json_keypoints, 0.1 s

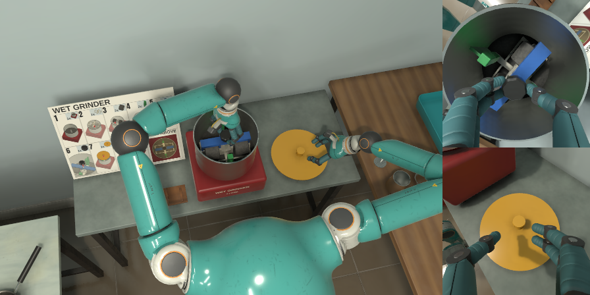R 439 -319 87, 37 51 -78, 81 -59 0, 51, tips 0 -35 145, 12 34 147, -12 34 147. L 478 8 251, -2 1 -100, 79 61 -1, 31, tips 0 23 145, 12 -25 147, -12 -25 147. Base. Camera -155 161 1402, 45 -10 -89, -19 -98 1
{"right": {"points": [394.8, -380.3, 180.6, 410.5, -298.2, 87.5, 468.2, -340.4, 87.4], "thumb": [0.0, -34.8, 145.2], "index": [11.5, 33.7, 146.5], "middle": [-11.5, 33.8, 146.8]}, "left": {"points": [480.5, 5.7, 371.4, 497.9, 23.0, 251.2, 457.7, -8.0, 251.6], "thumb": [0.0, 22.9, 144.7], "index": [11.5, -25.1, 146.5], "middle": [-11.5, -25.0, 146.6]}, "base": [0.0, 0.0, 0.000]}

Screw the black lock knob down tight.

{"right": {"points": [394.8, -379.7, 180.7, 410.6, -297.6, 87.5, 468.1, -339.7, 87.5], "thumb": [0.0, -34.9, 145.2], "index": [11.5, 33.8, 146.5], "middle": [-11.5, 33.9, 146.8]}, "left": {"points": [479.8, 3.9, 371.3, 495.6, 10.5, 251.2, 460.2, 4.9, 251.6], "thumb": [0.0, 11.9, 141.7], "index": [11.5, -13.1, 143.4], "middle": [-11.5, -12.9, 143.4]}, "base": [-0.1, 0.1, 0.000]}
